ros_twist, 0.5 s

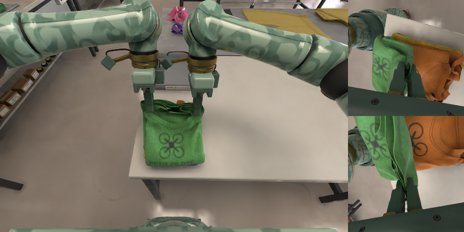R 430 -66 172, -30 -1 -95, 95 0 -30, 6. L 437 69 178, -31 0 -95, 95 0 -31, 7. Base. Head 0 54. Camera 158 0 517, 59 0 -81, 0 -100 0

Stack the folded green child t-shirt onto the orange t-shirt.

right_twist: {linear: {x: 0.067, y: 0.000, z: -0.056}, angular: {x: 0.00, y: 0.13, z: 0.00}}
right_gripper: {position: 0.004}
left_twist: {linear: {x: 0.067, y: 0.000, z: -0.059}, angular: {x: 0.00, y: 0.13, z: 0.00}}
left_gripper: {position: 0.008}
cmd_vel: {linear: {x: 0.000, y: 0.000}, angular: {z: 0.000}}
head: {pan: 0.00, tilt: 0.00}
